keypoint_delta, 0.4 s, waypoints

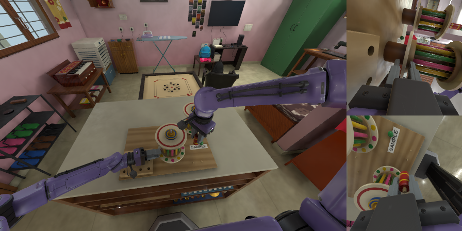R 106 428 296, 0 100 0, 62 0 -78, 25. L -81 581 302, 95 14 30, 13 -99 4, 24. Base. Camera 661, 0 70 71, 100 0 0

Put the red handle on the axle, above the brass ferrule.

R424430514515499479485499518 L500500500 B500500500
